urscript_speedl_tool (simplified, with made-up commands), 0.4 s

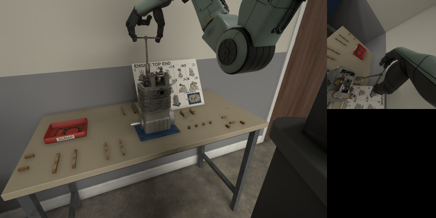R -69 39 713, -14 91 39, -99 -11 -9, 71, tips 18 11 148, 30 100 150, 8 101 150, -13 48 79. Base. Camera 1218, -1 45 90, 100 1 0

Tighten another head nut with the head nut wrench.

speedl(in_tool([-0.010, 0.008, -0.001, 0.32, 0.64, 1.27]), a=5)
rq_move(104)
set_thumb([-0.004, 0.003, -0.001])
set_index([0.000, 0.000, 0.000])
set_middle([0.000, 0.000, 0.000])
set_ring([0.000, 0.000, 0.000])
set_base([0.000, 0.000, 0.000])
